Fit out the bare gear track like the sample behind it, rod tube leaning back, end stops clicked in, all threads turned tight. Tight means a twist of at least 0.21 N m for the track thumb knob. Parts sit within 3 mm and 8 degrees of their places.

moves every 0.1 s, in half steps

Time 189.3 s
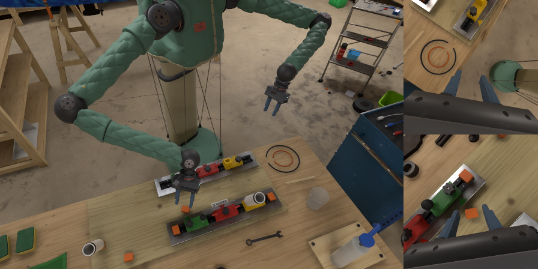C550 R479764368487585450403500526052e371673429 L586735481476592469432507573042e666678606

L556464568494468514500
L555466564493468513500
L549468558493470513500
L542472548494476511500
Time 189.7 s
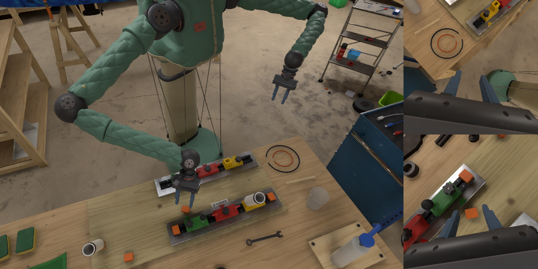C550 R479764368487585450403500526052e371673429 L597728494476588459417503556042e667675630

L531480537497484508500e498486555
L517488520499490504500e501488527
L506496509
hold
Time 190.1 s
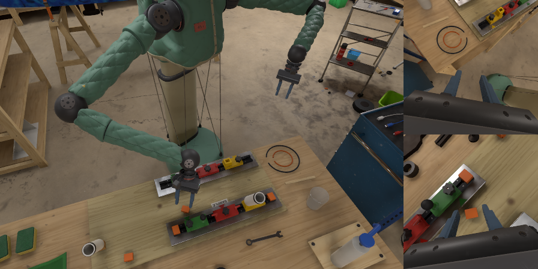C550 R479765368487585450404500526052e372673429 L602725499476586456413500549042e667672638

hold
R501514504
R501534504
R501542504
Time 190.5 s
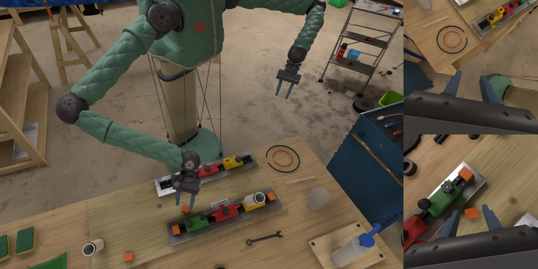C550 R479768368487585450403500526052e373675428 L602726499476586456413500549042e667672638

R500536503
R500530503
R500524503
R500512503
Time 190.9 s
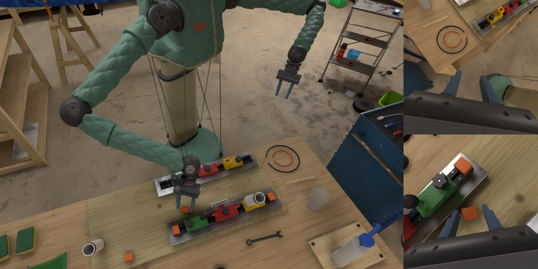C550 R479776368487585450403500526052e374678429 L602726498476587456413500549042e667672638

hold
hold
hold
R500496503499500501460
R500496503499500501460
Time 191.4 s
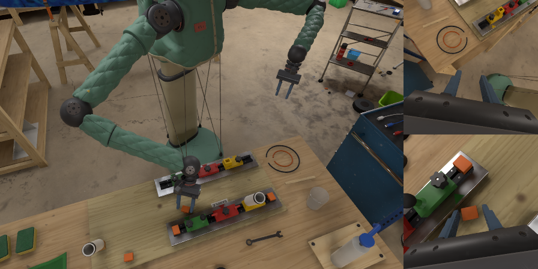C550 R479776368486585449403500526048e374679428 L602726499476586456413500549042e667672638

R500496503500500500460
R500496503500500500490
R500496503500500500490
R500496503500500500490
hold
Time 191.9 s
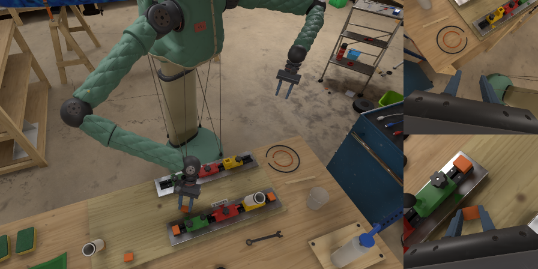C550 R479776368486585450403500526035e374679428 L602726498476586456413500549042e667672638

hold
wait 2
R501468504500498500500
R504440507500496500500
R514418514500488500500
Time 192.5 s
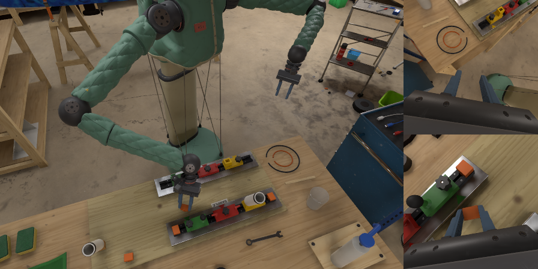C550 R479771368487585449403500525035e373676429 L602726498476587456413500549042e667672638

R529418524500480500500
R544428533500470500500
R552452539500464500500
R553474540500462500500
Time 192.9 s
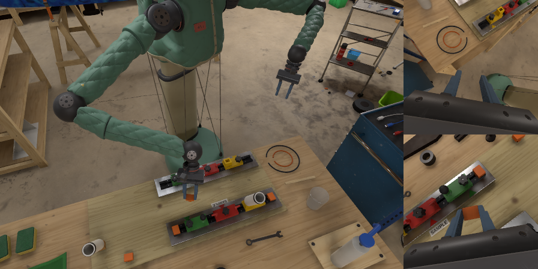C550 R487758374496585448400500506035e371672429 L602725499476586456413500549042e667672638

R553484540500460500500e510502493
R551492540500462500500e514504492
R553494543500460500500
R555498544500460500500
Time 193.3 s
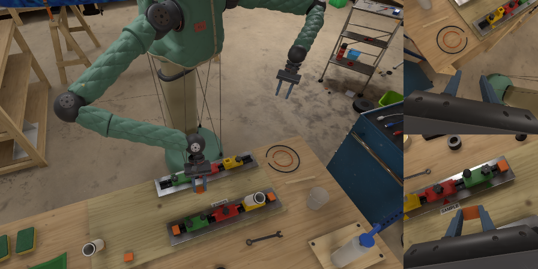C550 R498756382511585449402499478035e372671428 L602726498476587456413500549042e667672638

R553496543500462500500
R552496544500462500500
R550496543500462500500
R552498544500460497500
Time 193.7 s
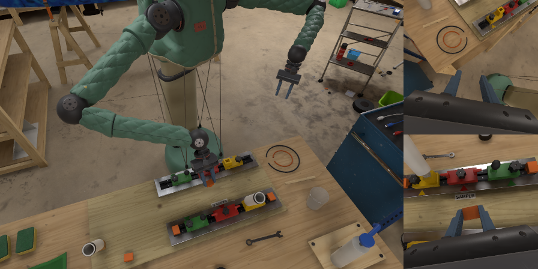C550 R509756391524585454412499452035e374674427 L602726499476586456413500549042e667672638

R550498543501462499500
R550498546500462500500
R550496546500462500500e528512486
R549496544500462500500
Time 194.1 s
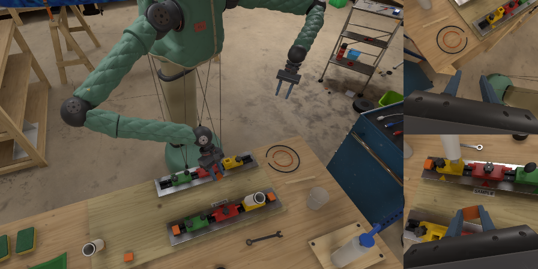C550 R519756399536585462428499430035e377676426 L602726498476587456413500549042e667672638

R552496544500460500500
R552498547500460500500
R549496544501462499500
R549496544501462499500
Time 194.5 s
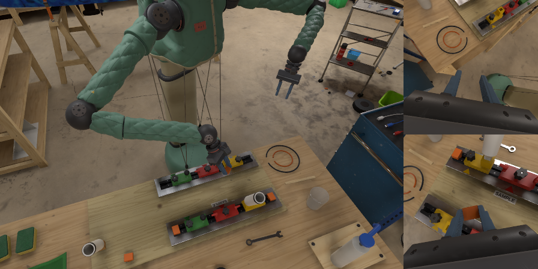C550 R529756407544585472448499415035e382678424 L602726498476587456413500549042e667672638

R549496547500462500500
R548498549500462500500e544514482
R549498547500460500500e547510479
R550496546500460500500
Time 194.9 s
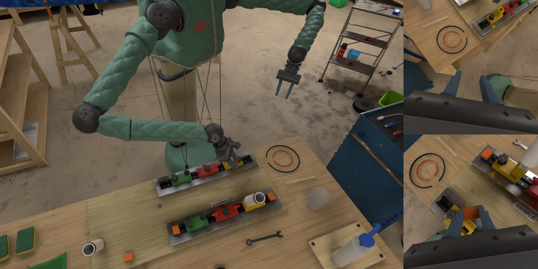C550 R540756417551585487476500403035e389680421 L602726498476587456413500549042e667672638

R549496547500462500500
R546498547500462500500
R545500546500462500500
R548506549501460499500
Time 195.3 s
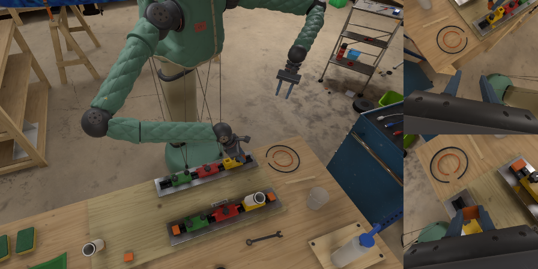C550 R550756426552585501503500400035e397683418 L602726499476586456413500549042e667672638

R545514546500462500500
R541528541500466500500
R534540534501472501500
R520544523501482501500e545524495
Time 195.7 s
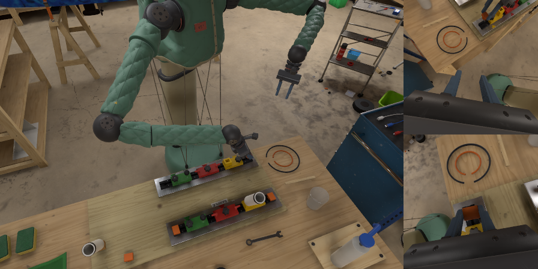C550 R559762434550585514528500404035e408688416 L602726499476586456413500549042e667672638

R507540513500492500500e530518499
R500524506
hold
hold
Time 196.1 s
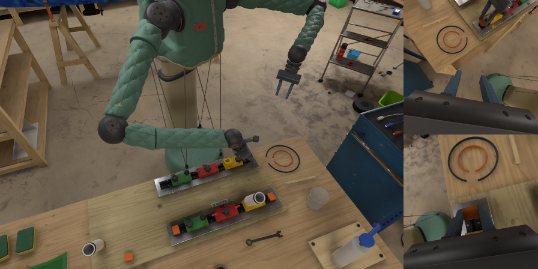C550 R560768435549585516531500405035e410690416 L602726499476586456413500549042e667672638

hold
hold
hold
R500498500
R499498499
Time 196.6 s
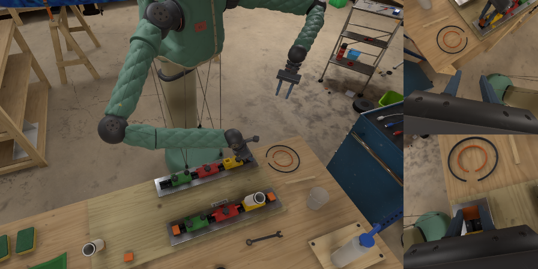C550 R560768435549585516531500405035e410690416 L602726499476586456413500549042e667672638

hold
hold
hold
R497500506500498500500
R494502508
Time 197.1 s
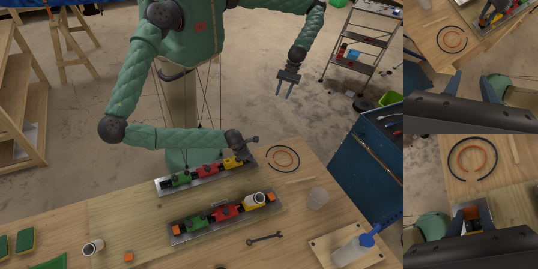C550 R560768435549585517531500405035e410690416 L602726499476586456413500549042e667672638

R496504507
R499506504
hold
R499500501
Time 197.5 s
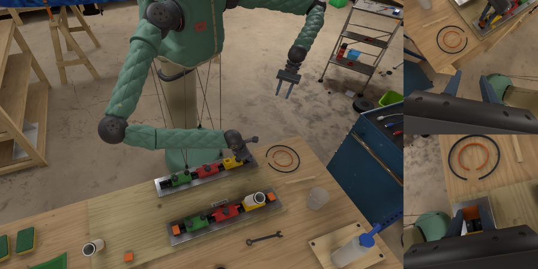C550 R559770436549585517532500405035e410690416 L602726499476586456413500549042e667672638

hold
hold
R499502501
R499508501
R499512501
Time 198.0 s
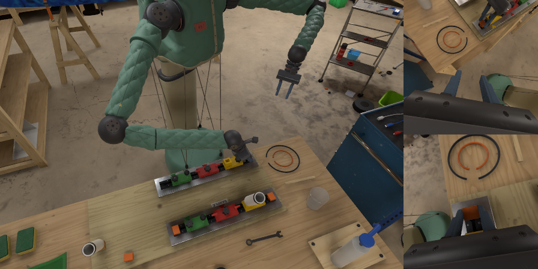C550 R559770436549585517532500405035e410690416 L602726499476586456413500549042e667672638

R499516501
R499520501
R499522501
R499524501
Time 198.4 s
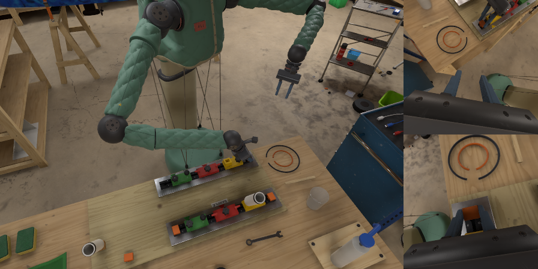C550 R559770436550585517532500405035e410691416 L602725499476586456413500549042e667672638

R499522501
R497514503
R497506503
R497500503
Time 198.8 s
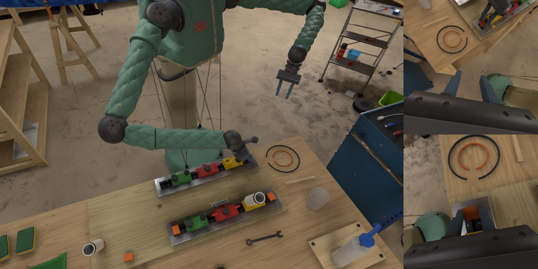C550 R559770436550585517532500405035e410691416 L602726499476586456413500549042e667672638

R499496501
hold
hold
hold
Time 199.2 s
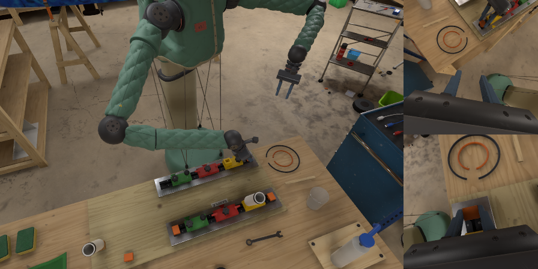C550 R559770436549585517532500405035e410691416 L602726499476586456413500549042e667672638

hold
R499494501
hold
R499494501
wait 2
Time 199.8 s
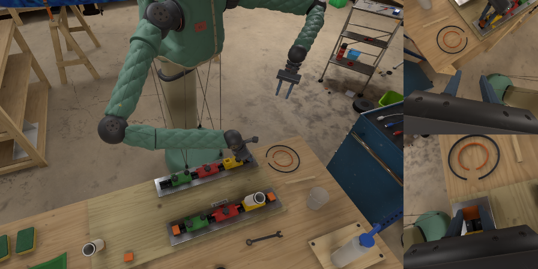C550 R559770436549585517532500405035e410690416 L602726499476586456413500549042e667672638

hold
R500494503
R500492503
R500496503
R499502501
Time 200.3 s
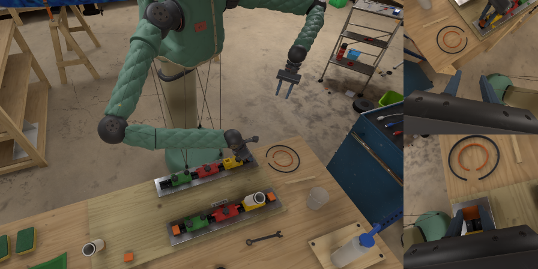C550 R559769436549585517532500405035e410690416 L602726499476586456413500549042e667672638

hold
R499500501
hold
hold
R499504501
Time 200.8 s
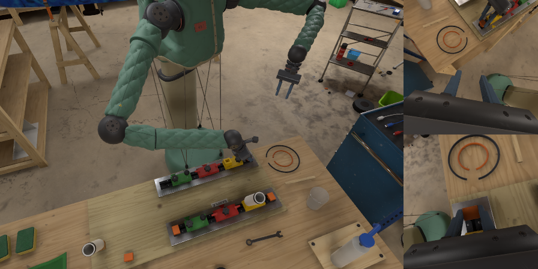C550 R559770436549585517532500405035e410690416 L602726499476586456413500549042e667672638

R499508501
R499514501
R499520501
R499526501
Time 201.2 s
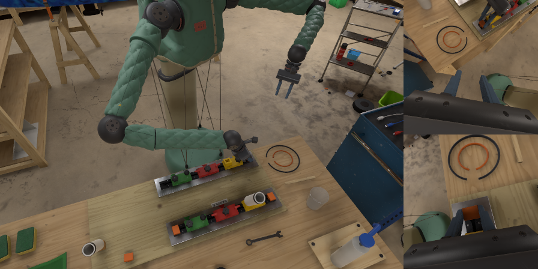C550 R559770436550585517532500405035e410691417 L602725499476586456413500549042e667672638

R499530501
hold
R499528501
R499516501500500503500
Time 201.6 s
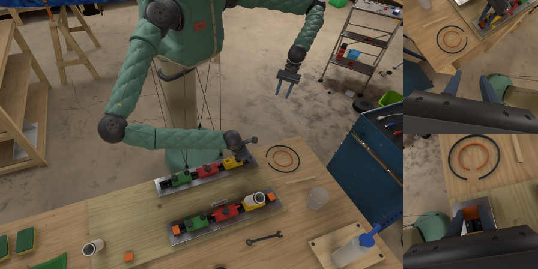C550 R559771436550585517532500405035e410691417 L602726499476586456413500549042e667672638

R499506501
R499498501
R499494501
hold
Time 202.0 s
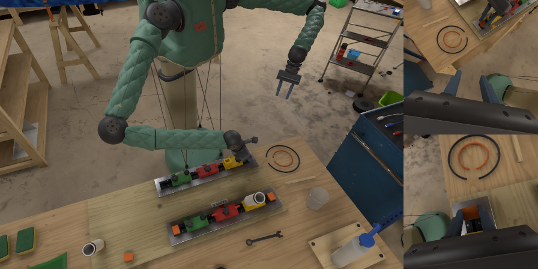C550 R559771436550585517532500405035e409691417 L602726498476586456413500549042e667672638

hold
hold
hold
R499494501500500503513
hold
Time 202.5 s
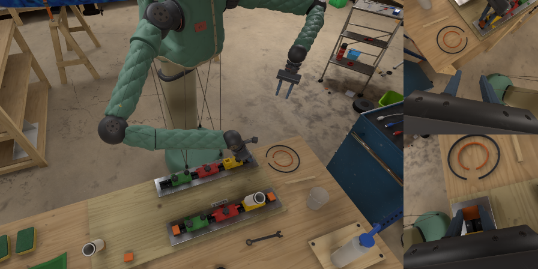C550 R559771436550585517532500405035e410691417 L602725499476586456413500549042e667672638

hold
hold
hold
hold
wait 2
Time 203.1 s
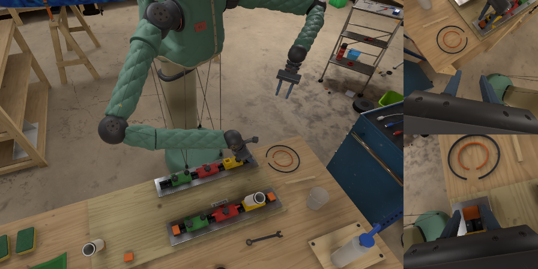C550 R559770436549586517532500405048e410691416 L602726499476586456413500549042e667672638

hold
hold
R499498504
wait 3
R493472496500502500504e501486493
